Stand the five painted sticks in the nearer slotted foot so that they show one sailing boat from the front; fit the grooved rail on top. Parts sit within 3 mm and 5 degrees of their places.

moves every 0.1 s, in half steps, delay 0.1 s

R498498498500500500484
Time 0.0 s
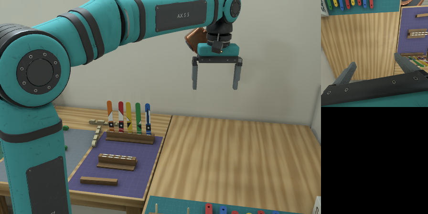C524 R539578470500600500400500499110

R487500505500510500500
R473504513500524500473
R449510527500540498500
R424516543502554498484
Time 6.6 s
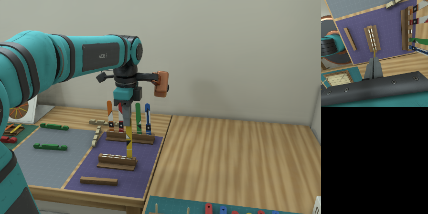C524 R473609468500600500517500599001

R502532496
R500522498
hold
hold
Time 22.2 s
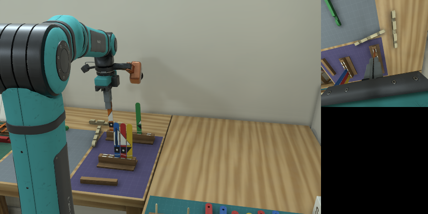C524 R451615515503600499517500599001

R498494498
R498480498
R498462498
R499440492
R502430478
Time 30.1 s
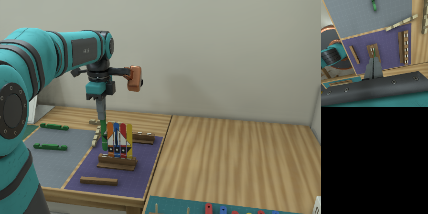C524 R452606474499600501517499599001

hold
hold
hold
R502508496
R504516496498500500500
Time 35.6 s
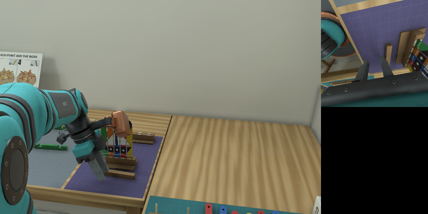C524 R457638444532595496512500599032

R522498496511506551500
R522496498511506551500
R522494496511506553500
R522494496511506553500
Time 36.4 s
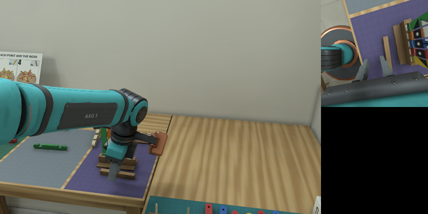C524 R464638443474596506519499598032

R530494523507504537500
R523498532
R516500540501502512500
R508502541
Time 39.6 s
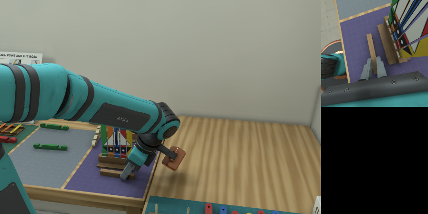C524 R470644452451586511523500597013

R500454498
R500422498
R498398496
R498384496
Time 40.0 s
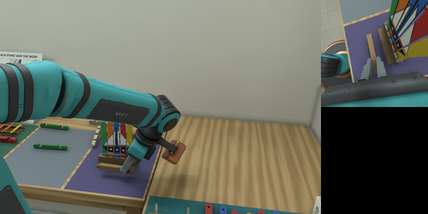C524 R470637452451587512523500597013

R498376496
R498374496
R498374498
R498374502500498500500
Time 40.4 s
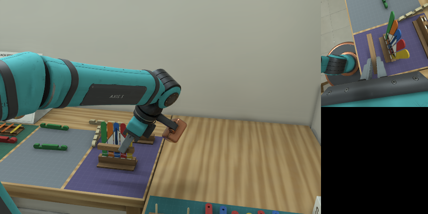C524 R470618451452587512523500597013

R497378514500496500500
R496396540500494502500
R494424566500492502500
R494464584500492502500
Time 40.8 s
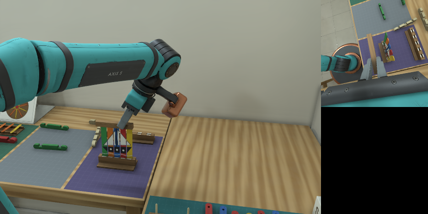C524 R470600455452587511521500598013

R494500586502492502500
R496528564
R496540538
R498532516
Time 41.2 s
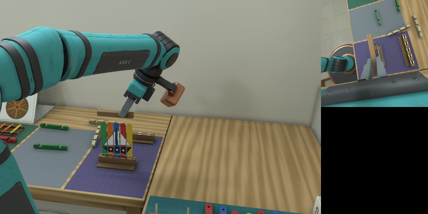C524 R469600467451587508517500599013

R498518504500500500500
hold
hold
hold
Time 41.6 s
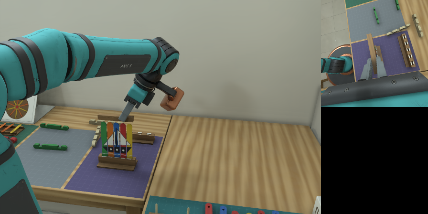C524 R469603469450586509517500599013

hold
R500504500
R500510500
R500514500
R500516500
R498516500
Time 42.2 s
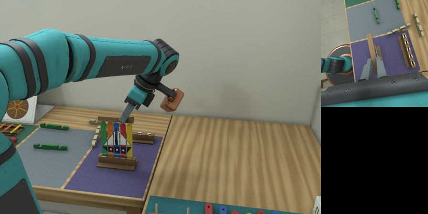C524 R469604469450586508517500599013

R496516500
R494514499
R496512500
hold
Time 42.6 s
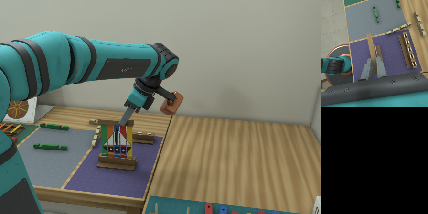C524 R469607469450586508517500599013

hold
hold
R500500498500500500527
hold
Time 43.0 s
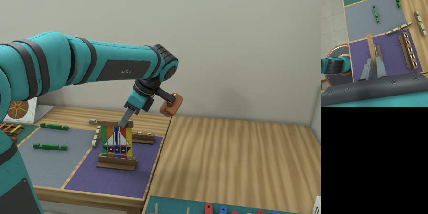C524 R468608469450586509517500599013

R498500498
hold
R500496498
R508484497
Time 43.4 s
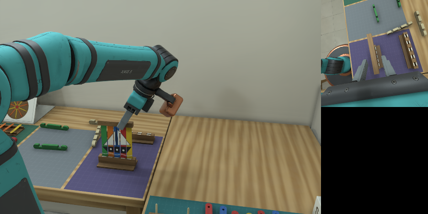C524 R468608469450586508517500599040

R517468496
R527450493
R533436489
R534422479
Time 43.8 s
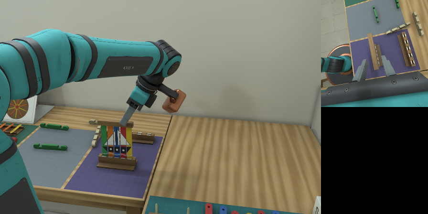C524 R471604469450586509517500599040

R533416469
R526412456
R519414448
R513426449
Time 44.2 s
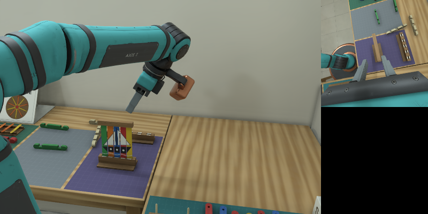C524 R476591464450586509517500599040

R508442457
R505466472
hold
hold
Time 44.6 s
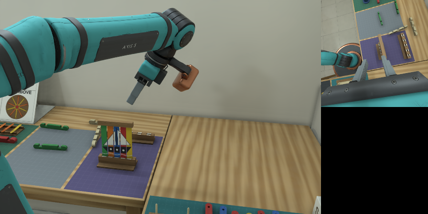C524 R478582458450586509517500599040

R498496496
hold
hold
hold
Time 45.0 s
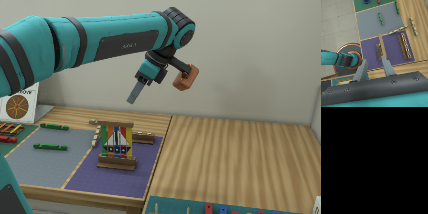C524 R478582457450586509517500599040

hold
hold
hold
hold
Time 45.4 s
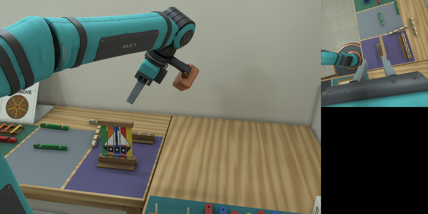C524 R478582457450586508517500599040

done
